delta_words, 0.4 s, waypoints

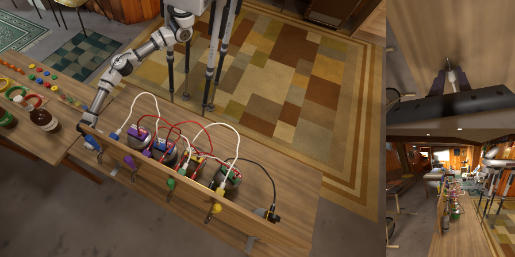R -487 1068 426, -4 100 -8, 38 9 92, 28. Base. Camera 1085, 5 88 47, 100 -5 0

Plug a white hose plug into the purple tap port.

R right 1 down 6 near 3 tipaway 0 B500500500
